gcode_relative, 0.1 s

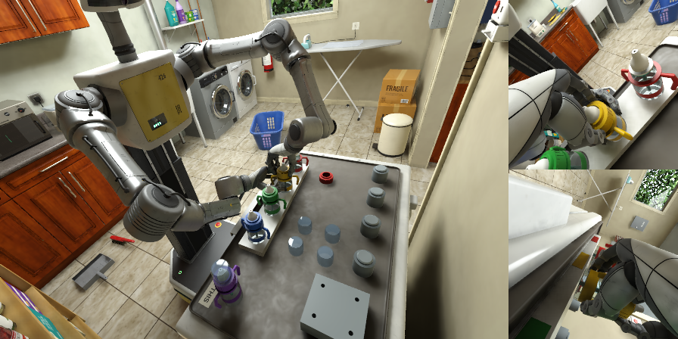R 526 110 51, 90 32 -30, -33 94 0, 50, tips 13 18 134, 25 84 135, 7 84 135, -11 85 131. L 532 111 118, -1 -2 -100, 97 -26 0, 46, tips 14 -20 134, 25 -83 135, 6 -82 135, -12 -77 131. Base. Camera 853 -501 658, -48 64 -60, 86 49 -16

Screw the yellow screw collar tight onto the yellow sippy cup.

T1 G91 G1 X0.0 Y0.0 Z0.0 A0.0 B0.0 C0.0 S35.0
T2 G91 G1 X0.3 Y0.4 Z-0.2 A0.0 B-0.2 C-11.9 S31.1
